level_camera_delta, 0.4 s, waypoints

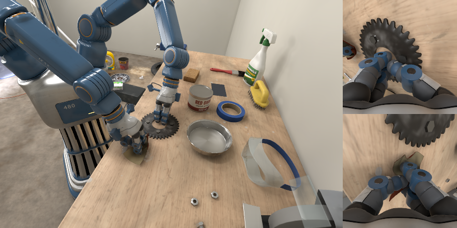R -83 429 346, 43 90 -8, 88 -44 -20, 0, tips 0 2 104, 19 9 120, -19 9 120. L 0 432 495, -16 91 -38, 34 41 84, 0, tips 0 -11 106, 11 -25 122, -15 -23 124. Camera 447, 5 65 76, 100 -7 0

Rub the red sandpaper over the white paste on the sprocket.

R474504505501500501500t500503497i499496498m506493496 L500502500500500500501t500499500i500496502m500499500
